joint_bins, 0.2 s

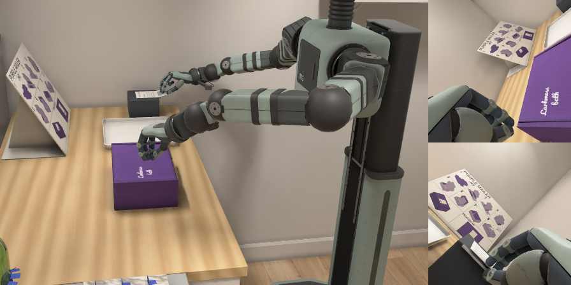R joints 153 119 24 66 13 -36 -120, 442 -615 885, 68 11 -72, 73 1 69, 1, tips 13 33 104, 20 46 105, 5 47 105, -8 34 53. L joints 95 56 78 102 26 -1 -89, 568 150 971, 21 -23 -95, -66 68 -31, 0, tips 12 -36 103, 19 -42 105, 3 -42 105, -11 -43 102. Torso joints 743. Base. Camera 691 1383 1530, -20 -90 -39, -98 20 3

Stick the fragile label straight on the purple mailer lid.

128 128 128 128 128 128 128 0 128 128 128 128 128 128 128 128 128 128 128 127 128 128 128 128 128 128 128 0 128 128 128 128 128 128 128 128 128 128 128 128 128 128 128 128
